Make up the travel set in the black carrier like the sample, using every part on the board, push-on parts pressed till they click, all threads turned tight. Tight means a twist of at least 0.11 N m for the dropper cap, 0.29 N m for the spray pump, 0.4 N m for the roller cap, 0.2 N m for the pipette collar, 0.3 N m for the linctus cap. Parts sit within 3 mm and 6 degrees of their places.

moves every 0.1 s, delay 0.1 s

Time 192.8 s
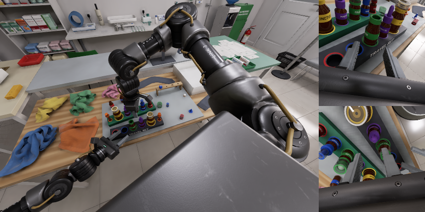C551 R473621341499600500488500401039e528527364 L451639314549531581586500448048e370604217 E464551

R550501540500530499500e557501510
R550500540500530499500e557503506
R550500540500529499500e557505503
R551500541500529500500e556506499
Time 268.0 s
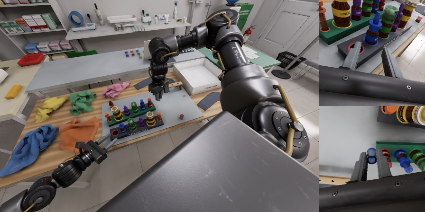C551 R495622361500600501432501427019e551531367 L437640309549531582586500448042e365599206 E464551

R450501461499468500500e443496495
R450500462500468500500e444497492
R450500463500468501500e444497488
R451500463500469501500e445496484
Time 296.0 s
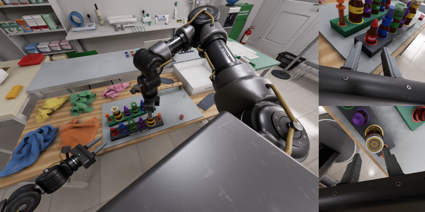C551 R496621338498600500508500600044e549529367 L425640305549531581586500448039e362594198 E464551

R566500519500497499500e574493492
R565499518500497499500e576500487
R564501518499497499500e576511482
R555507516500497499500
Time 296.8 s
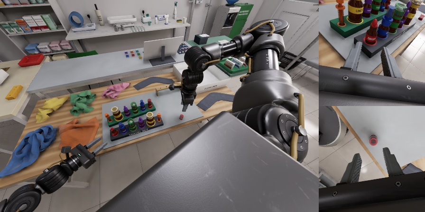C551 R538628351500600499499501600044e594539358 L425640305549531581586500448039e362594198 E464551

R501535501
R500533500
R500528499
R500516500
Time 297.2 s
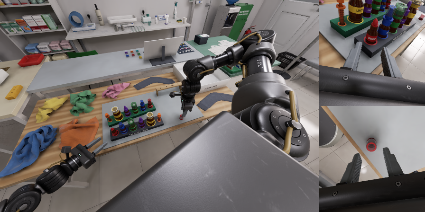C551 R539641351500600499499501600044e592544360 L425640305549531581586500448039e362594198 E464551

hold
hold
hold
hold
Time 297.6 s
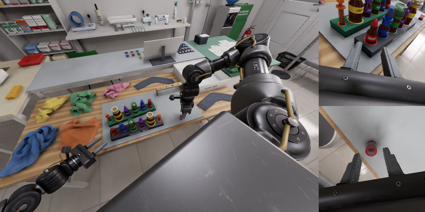C551 R539645351500600499499501600044e591546360 L425640305549531582586500448039e362594198 E464551

R499508500
R499516499e496512503
R499521499e497517501
R499518500501500500500e497515501
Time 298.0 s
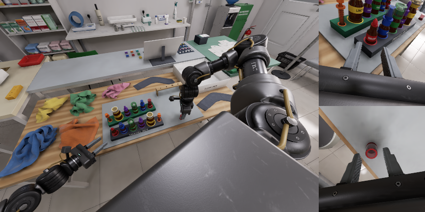C551 R539648351500600499499501600044e590548361 L425640305549531581586500448039e362594198 E464551

R500511500e499508501
Re500503500
hold
R500500500500500500470
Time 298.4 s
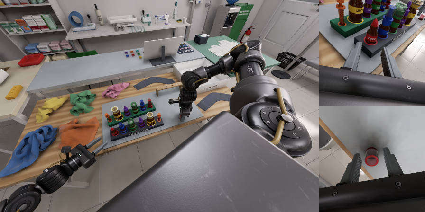C551 R538653351500600500499500600044e590553361 L425640305549531582586500448039e362594198 E464551

hold
hold
hold
hold
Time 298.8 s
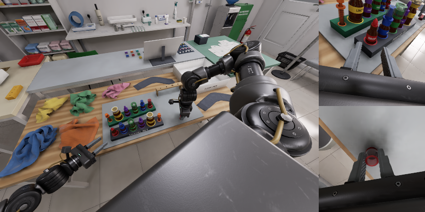C551 R538653351500600500499500600024e590553361 L425640305549531581586500448039e362594198 E464551

hold
R500487500 L505503508
R500471500 L511506517
R499455500 L514508523
R499446499 L514509522
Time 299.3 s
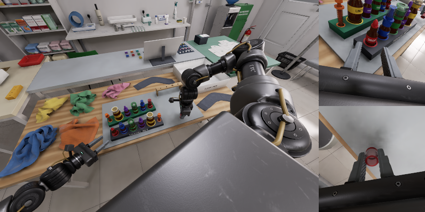C551 R538645351500600500499500600024e592548360 L428642310549531581586500448039e364597204 E464551

R497443499e503469495 L513508520
R492449497499499499500e496464499 L511507518
R481463494499491499500e478467505 L509506517
R468477491500482499500 L509505515
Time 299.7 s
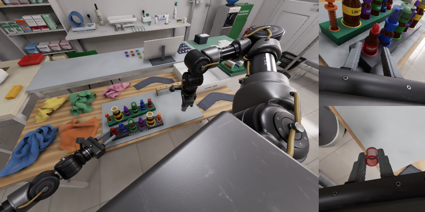C551 R536624350500600500498500600024e590535359 L433645318549531581586500448039e367601212 E464551

R454491487500474499500 L506505509
R443497484499470500500 L501501504500500500478
R439500482499468500500e425490514
R438500481500468501500e426490508
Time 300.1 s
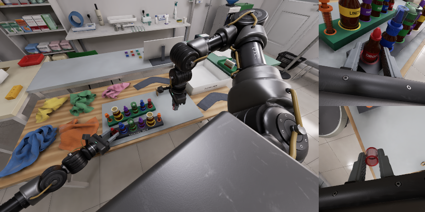C551 R520620345501600500467500594024e572529364 L435646321549531581586500448039e369602215 E464551

R438500481500468501500e427492502
R438500482499468501500
R438500482499467501500
R437500482500467501500
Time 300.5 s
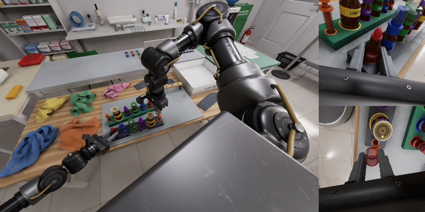C551 R491620337501600500424501565024e535527365 L435646321549531581586500448028e369602215 E464551

R437500482500468501500
R438499482500468500500e440497479
R439500482500468500500e443496475
R440500482500468501500e447496472
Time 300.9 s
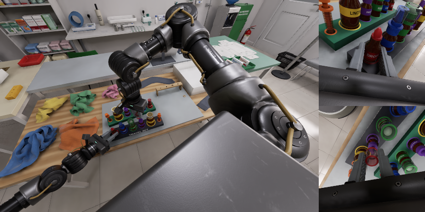C551 R465620329501600500403501524024e509526356 L435646321549531581586500448028e369602215 E464551

R440500482500469501500
R441501483500469501500
R452507486500474501500
R466514491500480501500
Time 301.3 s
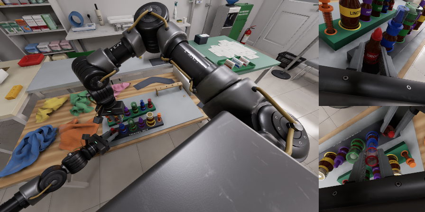C551 R444620322501600500401501485024e494525346 L435646321549531581586500448028e369602215 E464551

R481520495500489501500
R492522498
R498516500
hold
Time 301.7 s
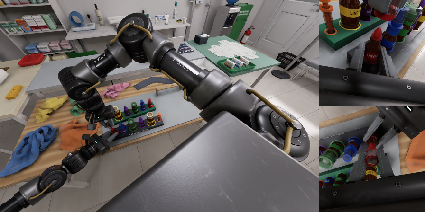C551 R434627320500600500406500467024e485531340 L435646321549531581586500448028e369602215 E464551

hold
hold
R501501500
R501503499
R501505498
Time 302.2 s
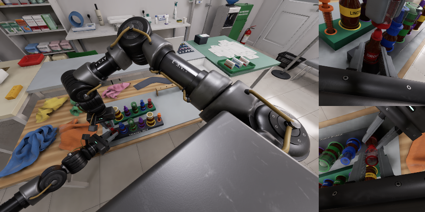C551 R434629320500600500406500467024e485532340 L435646321549531581586500448028e369602215 E464551

R501506499
R501506500
R500506500
R500505500
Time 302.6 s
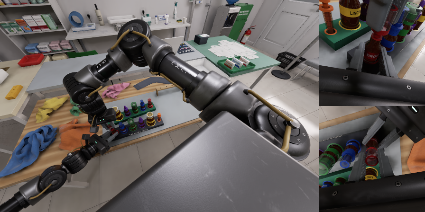C551 R434632319500600500405500467024e484534340 L435646321549531581586500448028e369602215 E464551

R500505500501500500500
R500506500
R500506499
R500506500
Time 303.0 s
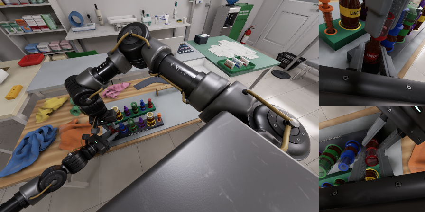C551 R434634319500600501405500467024e484536340 L435646321549531581586500448028e369602215 E464551

R500506500
R500507500
R500505500
R500500500
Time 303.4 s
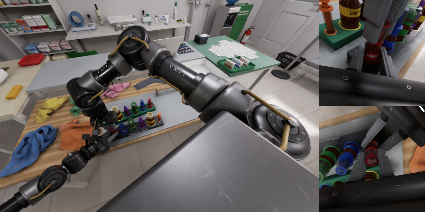C551 R434636319500600501405500467024e483537340 L435646321549531581586499448028e369602215 E464551

hold
hold
hold
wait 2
R501500499500522500500
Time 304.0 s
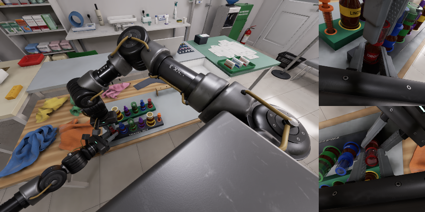C551 R434636319500600501405500467024e483537340 L435646321549531581586500448028e369602215 E464551

R501500499500544500500
R500500500499556500500
R500500500499556500500
R501500500500556500500e502506503
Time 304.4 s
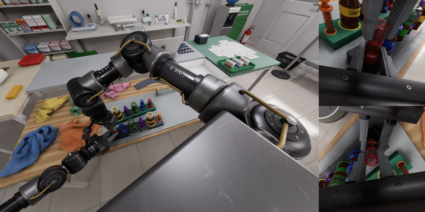C551 R434636319500600500407500536024e485542342 L435646321550531581585499448028e369602215 E464551

R501500499500556500500e500501500
R501500499500557500500e500498500
R500500499499557500500
R500500500499556500500e500499500
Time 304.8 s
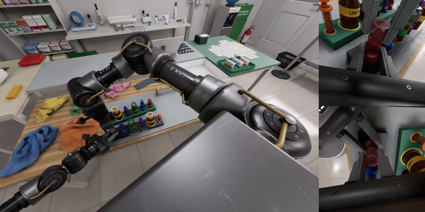C551 R434636319500600501460499592024e485543342 L435646321550531581585500448028e369602215 E464551

R501501500499556500500
R501500499499556500500e499496498
R501500499499556500500
R500500499499557500500e500498500
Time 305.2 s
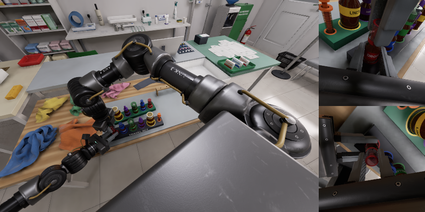C551 R434636320500600501528499596024e485542342 L435646321549531581585500448028e369602215 E464551

R500500499499557500500
R501500499499556500500e499501499
R501501499499556500500e500502500
R500500499499557500500e500499500
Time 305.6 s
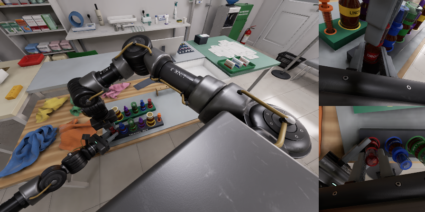C551 R434637319500600501588500547024e485543342 L435646321550531581585500448028e369602215 E464551

R500500499499557500500e500501500
R500500499499557500500e500500500
R501500499499556500500e501501501
R501500499499556500500e501500501
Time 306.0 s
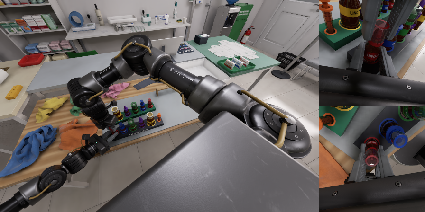C551 R434637319500600501595500469024e484543342 L435646321549531581585500448028e369602215 E464551

R500500499499556500500e501500501
R500500499500556500500e500499500
R500500499500556500500e501502502
R500500499500556501500e501499501
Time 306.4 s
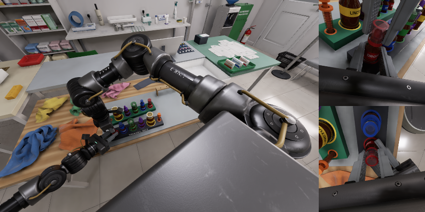C551 R434637319500600501535501406024e484543342 L435646321550531581585500448028e369602215 E464551

R500500500499557501500e502500502
R500501499499557500500
R500500500500552500510
R501501499500533500508
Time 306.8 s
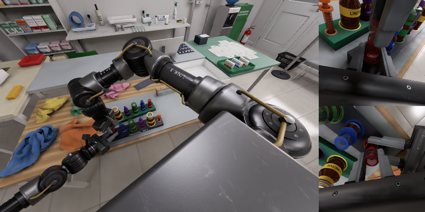C551 R434637319500600501459501409024e485546342 L435647321550531581585500448028e369602215 E464551

R500500500500514500500
R500500500
R500500500500497500500
R500500500499478500500e499492498
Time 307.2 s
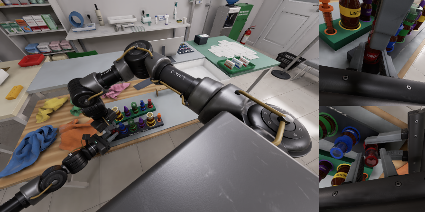C551 R434638319501600501449501414032e485547343 L435647321549531581586500448028e369603215 E464551

R500500500499458500500
R501499500500446500500
R500499500500445500500
R500500500500444500500e497484495
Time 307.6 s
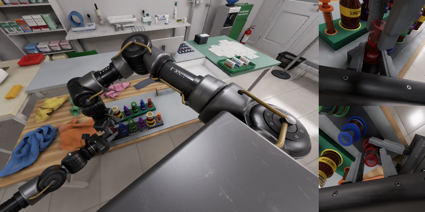C551 R434636319500600500513500401032e484541341 L435646321549531581586500448028e369602215 E464551

R500500500500445500500
R501499500500445500500
R501500500500444500500
R500500500500445500500e496486493
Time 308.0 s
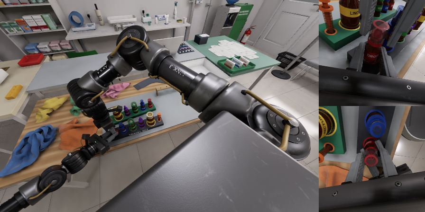C551 R434637319500600500580500440032e483535339 L435646321549531581586500448028e369602215 E464551

R500500500500446500500
R500499500500446500500
R501500500500444500500e498494496
R500500500500445500500
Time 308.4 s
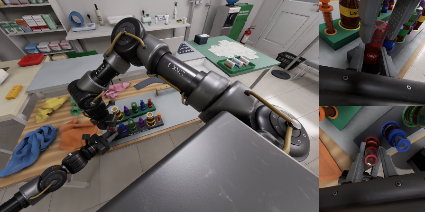C551 R434637319500600500599500513032e482531337 L435646321549531581586500448028e369602215 E464551

R500500500500445499500e500500500
R500499500500444500500e500503501
R500500500500444500500
R501500500500445500500e501500501
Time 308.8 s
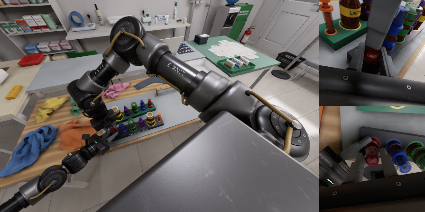C551 R434637319500600501561500579032e481530336 L435646321549531581586500448028e369602215 E464551

R500500500500445500500e500503501
R500500500499444500500e501503502
R500500500500444500500e499500499
R500500500500444500500e499500499
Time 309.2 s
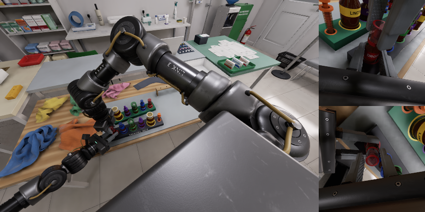C551 R434637319500600500497500600032e482531336 L435646321549531581586500448028e369602215 E464551

R500500500500448500500e499499499
R500500500500467500500
R501499500500487500500
hold
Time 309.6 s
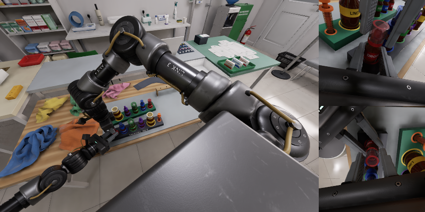C551 R434637319500600500442500581032e481531336 L435646321549531581586500448028e369602215 E464551

hold
R500500500
R500500500500500500482
hold
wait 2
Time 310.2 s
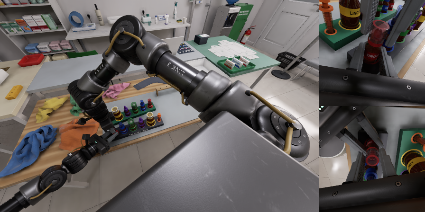C551 R434637319500600500441500581024e481530336 L435646321549531581585500448028e369602215 E464551

hold
hold
R500500499500512500500
R500500499500534500500
R500500500500552500500
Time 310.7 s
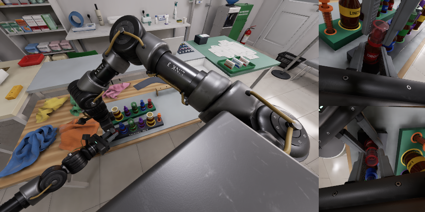C551 R434637319500600501446499584024e481531336 L435646321549531581585500448028e369602215 E464551

R500501500500558500500
R501501500500558500500
R501500500500559500500
R501500500500558500500
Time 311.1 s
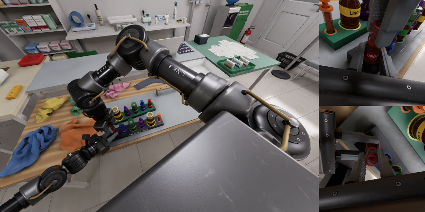C551 R434637319500600501529499596024e484539340 L435646321550530581585500448028e369602215 E464551

R500501499499558500500
R500501499499558500500e502512503
R501500499499559500500e501504501
R501500499500559500500
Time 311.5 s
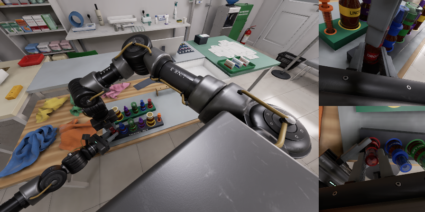C551 R434637319500600501585500552024e485543342 L435646321550531581585499448028e369602215 E464551

R500500499499557499500e498500498
R500501499499557499500e499501500
R500500499499558500500e500497500
R501500499499558500500e501502501
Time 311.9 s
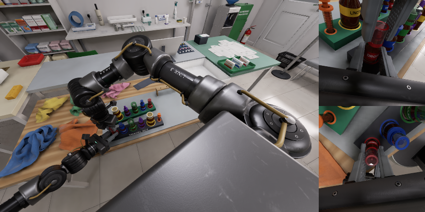C551 R434638319500600501593500463024e484544342 L435646321550531581585499448028e369602215 E464551

R501500499499559500500e501499501
R500500499499554500500
R500500499499547500500e500501500
R500500499499538500500e500498500
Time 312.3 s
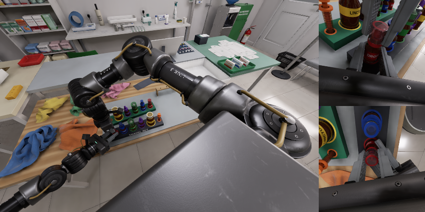C551 R434637319500600501547501412024e484544342 L435646321549531581585500448028e369602215 E464551

R501500499499529500500
R501500499499522500500
R500500499499517500500
R500500500499511500500
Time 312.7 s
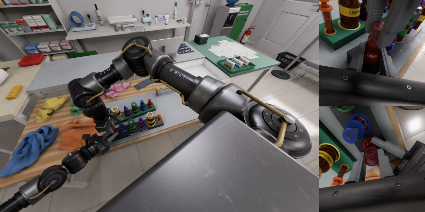C551 R434638319500600501501501400024e485545342 L435646321550531581585500448028e369602215 E464551

hold
R500500499499502500500
hold
hold
